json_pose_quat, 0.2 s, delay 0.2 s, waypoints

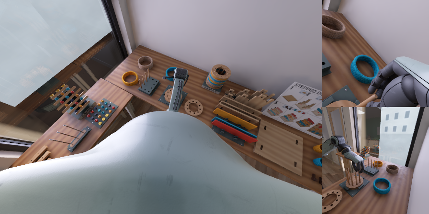R 685 -61 976, 3 -2 -100, 100 -9 3, 16, tips 19 39 148, 31 73 150, 8 74 150, -13 48 79. Base. Head 5 64. Camera 92 6 1712, 43 4 -90, 9 -100 0
{"arm": {"position": [0.685, -0.061, 0.976], "rotation": [0.016, 0.737, 0.675, 0.003], "gripper": 0.016, "thumb": [0.019, 0.039, 0.148], "index": [0.031, 0.073, 0.150], "middle": [0.008, 0.074, 0.150], "ring": [-0.013, 0.048, 0.079]}, "base": [0.000, 0.000, 0.000], "head": [0.094, 1.119]}

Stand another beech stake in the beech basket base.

{"arm": {"position": [0.685, -0.060, 0.999], "gripper": 0.017, "ring": [-0.013, 0.048, 0.080]}}
